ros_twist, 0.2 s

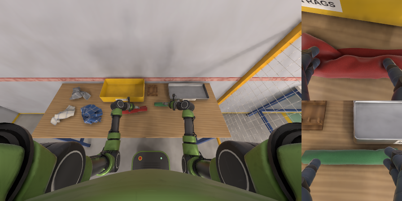R 569 -182 100, 64 -1 -77, 7 -99 7, 118, tips 0 -68 146, 12 67 147, -12 67 147. L 541 182 37, 37 6 -93, 7 -100 -4, 118, tips 0 68 145, 12 -67 147, -12 -67 146. Base. Head 0 58. Camera 102 0 881, 53 0 -85, 0 -100 0

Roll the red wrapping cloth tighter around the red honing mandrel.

right_twist: {linear: {x: 0.000, y: 0.000, z: 0.000}, angular: {x: 0.00, y: 0.00, z: 0.00}}
right_gripper: {position: 0.118}
right_thumb: {thumb_x: 0.000, thumb_y: 0.000, thumb_z: 0.000}
right_index: {index_x: 0.000, index_y: 0.000, index_z: 0.000}
right_middle: {middle_x: 0.000, middle_y: 0.000, middle_z: 0.000}
left_twist: {linear: {x: -0.030, y: 0.001, z: 0.008}, angular: {x: 0.00, y: 0.00, z: 0.00}}
left_gripper: {position: 0.117}
left_thumb: {thumb_x: 0.000, thumb_y: 0.000, thumb_z: 0.000}
left_index: {index_x: 0.000, index_y: 0.000, index_z: 0.000}
left_middle: {middle_x: 0.000, middle_y: 0.000, middle_z: 0.000}
cmd_vel: {linear: {x: 0.000, y: 0.000}, angular: {z: 0.00}}
head: {pan: 0.00, tilt: 0.00}
